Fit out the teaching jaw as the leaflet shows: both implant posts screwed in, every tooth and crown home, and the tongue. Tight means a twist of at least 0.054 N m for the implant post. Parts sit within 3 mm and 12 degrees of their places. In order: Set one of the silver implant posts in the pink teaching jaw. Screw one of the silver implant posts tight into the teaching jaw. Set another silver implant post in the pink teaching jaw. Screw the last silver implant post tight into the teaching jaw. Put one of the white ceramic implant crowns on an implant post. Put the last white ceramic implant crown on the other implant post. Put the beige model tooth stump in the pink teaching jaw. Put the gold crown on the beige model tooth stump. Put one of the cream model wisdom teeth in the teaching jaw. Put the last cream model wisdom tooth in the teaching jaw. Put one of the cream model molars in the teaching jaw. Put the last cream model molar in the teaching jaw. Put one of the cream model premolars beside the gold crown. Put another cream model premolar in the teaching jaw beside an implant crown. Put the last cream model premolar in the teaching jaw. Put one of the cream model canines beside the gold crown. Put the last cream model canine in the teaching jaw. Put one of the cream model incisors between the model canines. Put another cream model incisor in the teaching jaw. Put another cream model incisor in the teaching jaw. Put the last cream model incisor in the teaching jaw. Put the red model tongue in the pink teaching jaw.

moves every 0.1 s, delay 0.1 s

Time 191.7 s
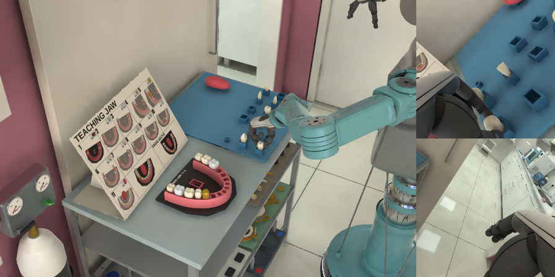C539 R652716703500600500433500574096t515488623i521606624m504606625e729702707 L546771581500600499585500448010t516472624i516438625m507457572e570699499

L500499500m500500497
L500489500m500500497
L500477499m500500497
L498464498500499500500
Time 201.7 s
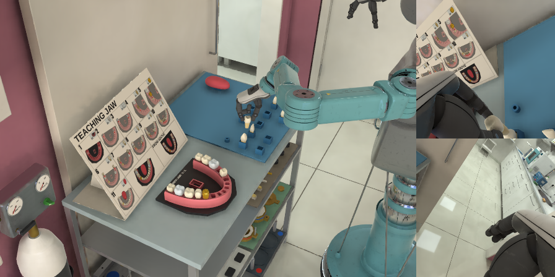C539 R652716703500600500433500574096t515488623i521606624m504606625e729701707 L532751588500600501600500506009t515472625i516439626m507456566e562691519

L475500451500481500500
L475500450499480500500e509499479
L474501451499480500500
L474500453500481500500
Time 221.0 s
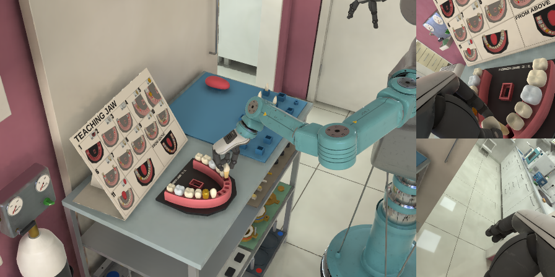C539 R652716703500600500433500574096t515488623i521606624m504606625e729702707 L515760537504600499595496531007t515470624i516440625m507456566e579696487

L500515500
L500513500i500505499m500500499
L500509500
L500506500
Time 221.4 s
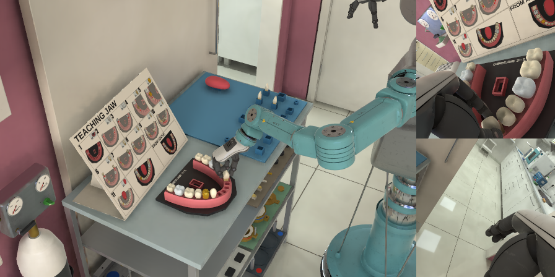C539 R652716703500600500433500574096t515488623i521606624m504606625e729702707 L514766537504600499595496531007t515470624i516440625m507456566e578697488

L500503500
hold
L500501500
hold
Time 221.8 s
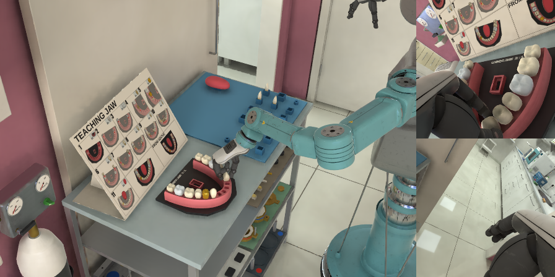C539 R652716703500600500433500574096t515488623i521606624m504606625e729702707 L515768537504600499595496531007t515470624i515440626m507456565e578698488

Lt501495499i501504499
L500501500t500498500i500501500
L500502500t500501500i500499500
Lt500501500i500499500
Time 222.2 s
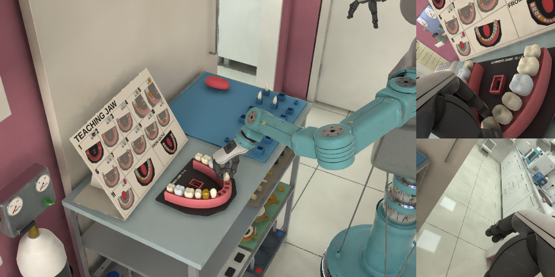C539 R652716703500600500433500574096t515488623i521606624m504606625e729702707 L515768537504600500595496531008t515471625i516439626m507456565e578698488

Lt500502500i500498500
L500499500t500502500i499497500
L500496500t500506500i499493500m500500501
L500486500500500501500t500504500m500499503
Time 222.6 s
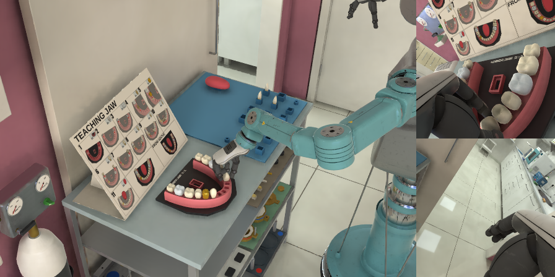C539 R652716703500600500433500574096t515488623i521606624m504606625e729702707 L515768537504600499595496531011t515473625i515437626m507456565e578698488

L500477502t500502500m500500504
L503472510500501501500m500500504
L506472520500503501500m500499504
L510481530499506501500m500500502e490493509
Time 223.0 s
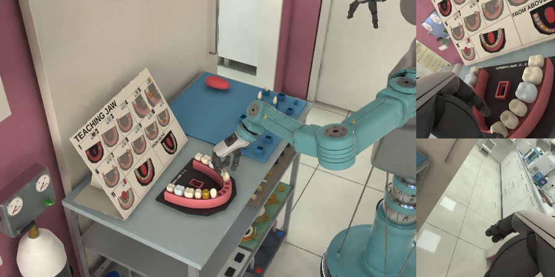C539 R652716703500600500433500574096t515488623i521606624m504606625e729702707 L515760539503600500595497531018t515476625i515431626m507456569e579697487

L512491538499507501500m500500502
L513497545500508501500m499500502
L515500549500509501500
L516500551500509501500m500500502
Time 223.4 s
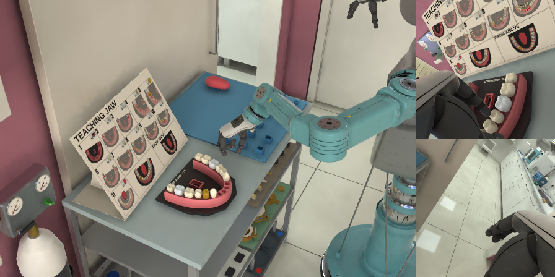C539 R652716703500600500433500574096t515488623i521606624m504606625e729702707 L520755554501600499598499521018t515476625i515431626m506456572e574694493

L517500552500509500500
L516500553501509500500e481495535
L516501553501509500500m500501501
L516500553500509500500
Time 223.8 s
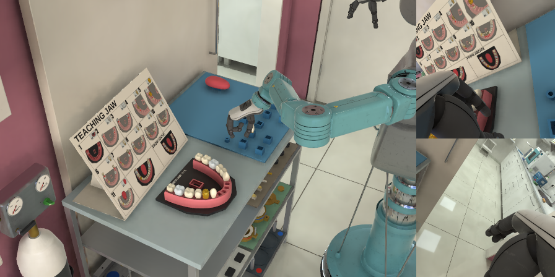C539 R652716703500600500433500574096t515488623i521606624m504606625e729702707 L527755576500600499600500508018t515476625i515431626m506456573e566693507

L517500552500510499500
L516500552501510500500e489499540
L516500552501509500500e492497543
L516499552500509500500e494498544
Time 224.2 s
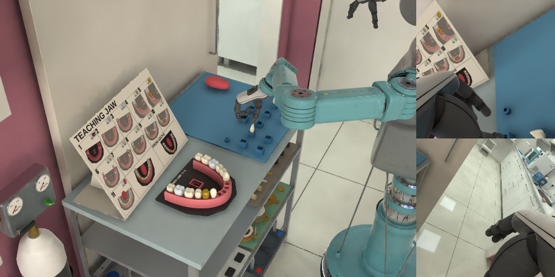C539 R652716703500600500433500574096t515488623i521606624m504606625e729702707 L535755598500600499600500494018t515476625i515431626m506457574e560693524

L517499552500509500500e497500545
L516501552501510500500e499502543
L516499553501510500500e502501543
L516500552501509500500e505502545
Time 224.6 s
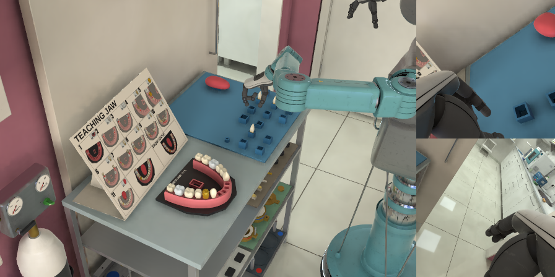C539 R652716703500600500433500574096t515488623i521606624m504606625e729702707 L542755620500600499598500481018t515476625i515431626m506457574e559692543

L516499552501509500500e507502542
L516500552501510500500e510503543
L516500552501510500500e513503543
L516499552501509501500e516504541
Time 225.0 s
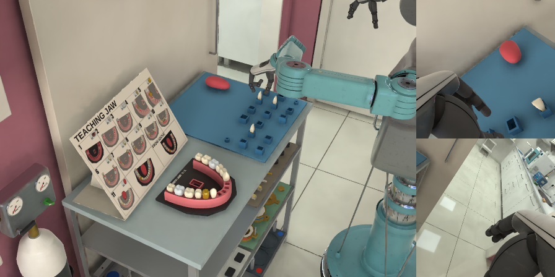C539 R652716703500600500433500574096t515488623i521606624m504606625e729702707 L550755642500600499595499468018t515476625i515431626m506457574e563693562

L516501551501509501500e519505541
L515508548501509500500e521508539
L513514542501508500500
L509520528
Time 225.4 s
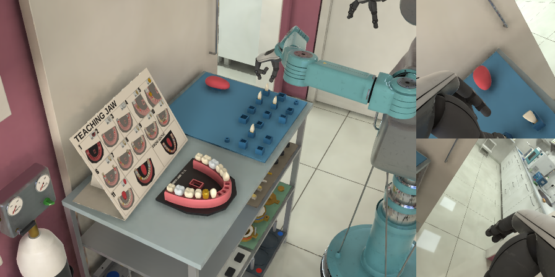C539 R652716703500600500433500574096t515488623i521606624m504606625e729702707 L557756663500600500589500455017t515476625i515431626m506457574e571695579

L504522515501502501500
L501515505
L499506500500501500500
L500501499
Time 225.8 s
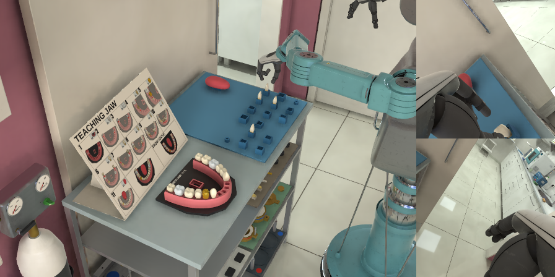C539 R652716703500600500433500574096t515488623i521606624m504606625e729702707 L560763671500600500587500451017t515476625i515431626m506457574e577701586

hold
L500501500t500496500i500505500
L499507500500499500500t500494500i501507500
L499514499t500494500i501507500
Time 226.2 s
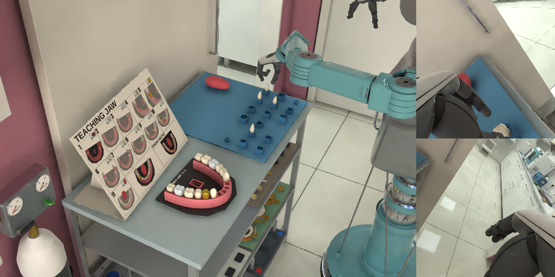C539 R652716703500600500433500574096t515488623i521606624m504606625e729702707 L560764671500600500587500451014t515474625i515433626m506457574e577701586

L500517499t500494500i501507500
L500516500t500495500i501507500
L500511500t500495500i501507500
L500505500t500495500i501507500
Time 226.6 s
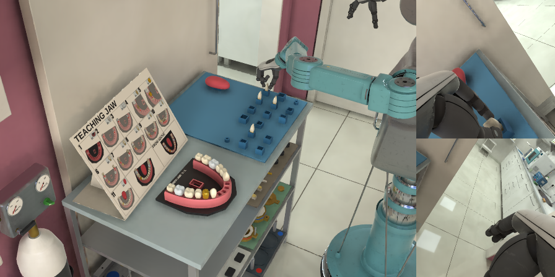C539 R652716703500600500433500574096t515488623i521606624m504606625e729702707 L560771671500600500587500451003t515467625i516442626m506457574e578705587

L500503500t500498499i500504499
Lt500494498i500507497m500500498
L500503500500500500500t501493497i501508496m500500497
Lt501492498i501504498m500500497
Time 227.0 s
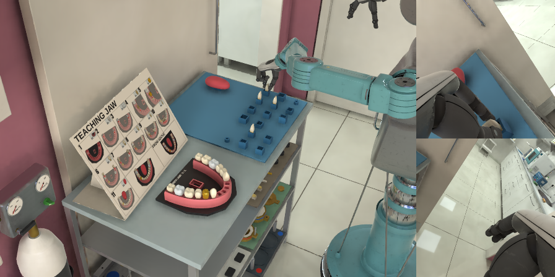C539 R652716703500600500433500574096t515488623i521606624m504606625e729702707 L559771671500600500587500451002t515468625i516446626m506457573e578705587

L501500499m500500497
L500490499m500500497
L499477499e495484497
L499462495i501507497m500500497e491475493
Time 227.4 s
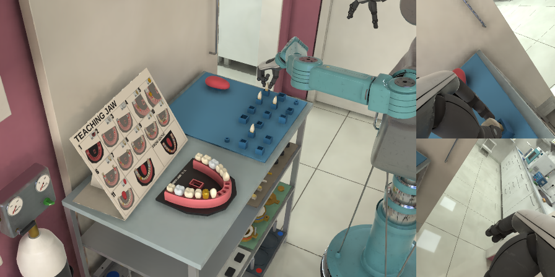C539 R652716703500600500433500574096t515488623i521606624m504606625e729702707 L559768671500600500587500451001t515466624i516443626m506457569e577705587

L497455488e487473485
L492462474500501500500e480478470
L488475459500502500500m500499498e476481459
L485486450500502500500
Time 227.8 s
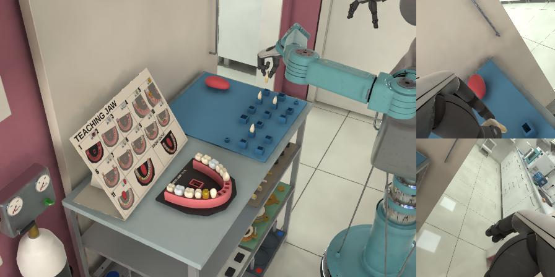C539 R652716703500600500433500574096t515488623i521606624m504606625e729702707 L557753663500600501587501451002t515467625i516444626m507456567e572695580

L485494446499502500500
L485499446499502499500
L484500446500502499500
L484501446500502499500e492496446
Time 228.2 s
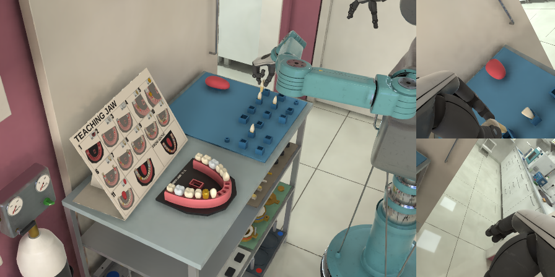C539 R652716703500600500433500574096t515488623i521606624m504606625e729702707 L550750641500600501585501448002t515467625i516444625m506455565e562691558

L485501446499502500500
L485500447499502500500
L484501447499502499500
L484501446500502499500
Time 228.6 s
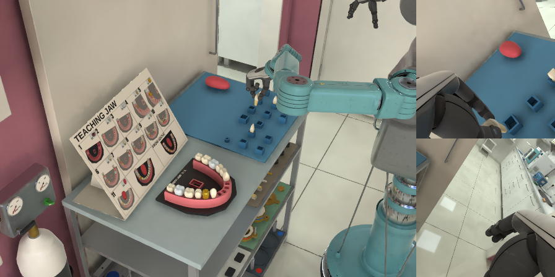C539 R652716703500600500433500574096t515488623i521606624m504606625e729702707 L543750619499600501584501445002t515467625i516444625m506455565e559691535

L485501446500502500500
L485500447499502500500e517500448
L485500447499502500500e520500452
L485500447500502500500e523502455
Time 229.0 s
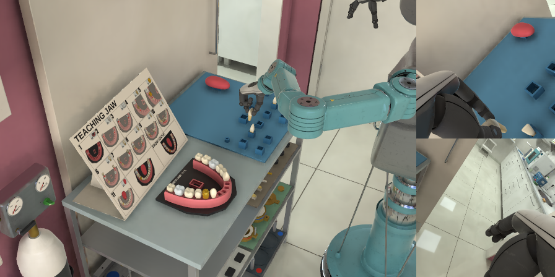C539 R652716703500600500433500574096t515488623i521606624m504606625e729702707 L536750596499600501582501443002t515467625i516444625m506455565e564692512

L484501447500502499500
L484500447500502499500
L485500447500502500500
L485500447499502500500
